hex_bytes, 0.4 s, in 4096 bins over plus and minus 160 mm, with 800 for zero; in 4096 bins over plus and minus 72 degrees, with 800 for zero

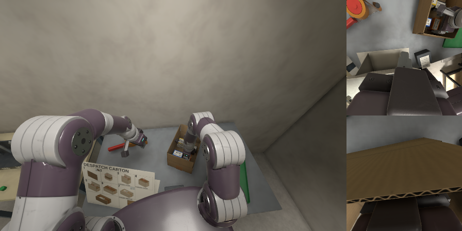R 99 872 416, 1 100 0, -38 0 -92, 84. L -164 614 357, 18 97 17, 92 -11 -38, 0. Base. Camera 961, 0 73 68, 100 0 0

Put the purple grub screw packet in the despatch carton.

7F680F33F8008008001B8800800800800800800FEF800800800
